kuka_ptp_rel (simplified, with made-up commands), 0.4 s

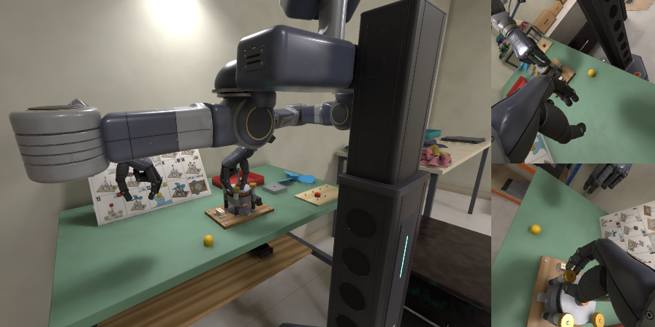R joints 11 86 -93 119 61 -62 44, 283 101 118, -1 -3 -100, 34 94 -3, 19, tips 15 29 125, 24 63 126, 5 62 126, -10 43 56, -22 42 51. L joints 88 89 -86 89 125 -104 -104, 320 386 153, 1 0 -100, 35 94 0, 40, tips 15 -19 124, 24 -74 125, 7 -74 125, -10 -40 66, -22 -39 59. Torso joints 528. Base. Camera -312 503 388, 78 -58 -26, -60 -80 -2

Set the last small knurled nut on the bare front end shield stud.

R: PTP_REL {A1 -1.65, A2 1.12, A3 2.98, A4 -12.00, A5 30.05, A6 0.73, A7 -56.12}
R: GRIP(24.0)
R: SET_thumb({thumb_x 0.2, thumb_y -1.7, thumb_z 0.2})
R: SET_index({index_x 0.3, index_y 2.4, index_z 0.1})
R: SET_middle({middle_x 0.0, middle_y 2.5, middle_z 0.1})
R: SET_ring({ring_x 0.1, ring_y -0.2, ring_z 1.1})
L: PTP_REL {A1 -0.05, A2 0.22, A3 0.21, A4 -0.03, A5 0.24, A6 -0.16, A7 0.16}
SET_torso({t1 -2.1})
